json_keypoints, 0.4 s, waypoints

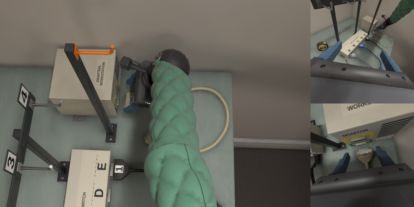R 730 -625 821, 56 -3 -83, -5 -100 0, 74. L 690 -20 1068, 34 -86 -38, -93 -37 1, 110. Camera 612 -192 1807, 5 -38 -92, -100 0 -5
{"right": {"points": [663.5, -620.4, 921.1, 732.8, -577.4, 821.3, 727.7, -671.7, 821.7]}, "left": {"points": [648.8, 83.0, 1114.0, 629.1, -44.2, 1068.8, 749.9, 3.9, 1067.7]}}

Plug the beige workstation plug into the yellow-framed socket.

{"right": {"points": [663.1, -621.1, 918.2, 731.6, -577.8, 817.9, 726.5, -672.1, 818.2]}, "left": {"points": [648.6, 83.0, 1114.1, 629.0, -44.2, 1068.8, 749.7, 3.9, 1067.9]}}
